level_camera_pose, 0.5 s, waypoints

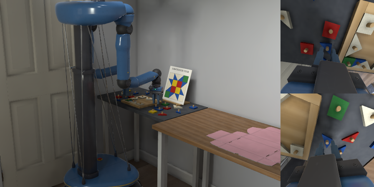R 122 765 2579, 0 100 0, 94 0 -34, 26. L -120 765 2825, 0 100 0, 64 0 -77, 26. Base. Camera 810, 0 26 97, 100 0 0
R530691895500600500594500466026 L470691956500600500564500423026 B500500500

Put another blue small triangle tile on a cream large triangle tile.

L470696956500600500564500423026
